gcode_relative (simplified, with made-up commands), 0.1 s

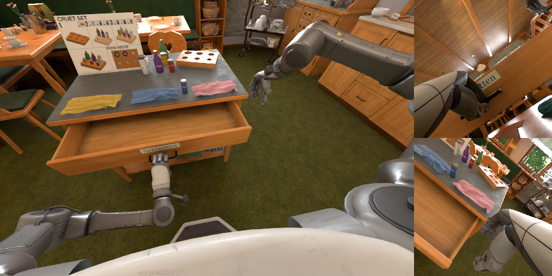R 588 -313 887, -11 -1 -99, 99 13 -11, 55, tips 13 15 134, 25 87 135, 7 87 135, -11 87 132. L 473 122 691, 86 5 -50, -50 -3 -86, 0, tips 18 -48 132, 24 -61 135, 6 -59 135, -12 -64 131. Base. Camera 130 -14 1254, 61 -10 -79, -17 -99 0

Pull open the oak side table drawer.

T1 G91 G1 X0.0 Y0.0 Z0.0 A0.0 B0.0 C0.0 S55.9
T2 G91 G1 X-4.2 Y-0.3 Z0.0
T2 M100 (thumb) -1.0 0.0 0.0
